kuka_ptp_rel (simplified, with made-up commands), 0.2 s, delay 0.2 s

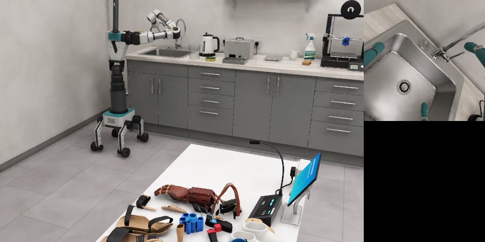R joints 105 58 -64 119 -114 88 -49, 624 -190 394, 78 4 -62, 18 -97 17, 172, tips 0 -92 200, 80 46 200, -80 46 200. Torso joints 260. Base. Camera -3189 -1993 930, 87 35 -35, 38 -93 0

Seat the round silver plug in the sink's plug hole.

PTP_REL {A1 -1.51, A2 -3.37, A3 -1.57, A4 -7.97, A5 0.20, A6 -1.97, A7 -6.70}
GRIP(135.3)
SET_thumb({thumb_x 0.0, thumb_y 8.7, thumb_z 0.0})
SET_index({index_x -7.6, index_y -3.4, index_z 0.0})
SET_middle({middle_x 7.6, middle_y -3.4, middle_z 0.0})
